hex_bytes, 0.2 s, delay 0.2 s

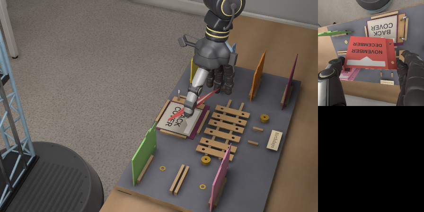R 117 842 965, -13 97 -19, 53 23 81, 145, tips 0 -85 176, 30 94 176, 0 83 179, -30 94 176. Camera 1002, -1 67 74, 100 1 0

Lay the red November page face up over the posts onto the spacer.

85789F8457E69D178F258800800800800800800800800800800800800
